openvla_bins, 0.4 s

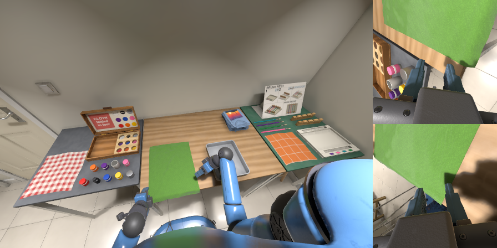R 78 301 757, -56 64 52, 61 -11 78, 34. L -217 377 675, -12 5 99, 14 99 -3, 34. Base. Camera 845, 0 -68 -74

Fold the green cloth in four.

119 112 144 154 117 82 108 123 105 151 96 132 123 108 128 128 128
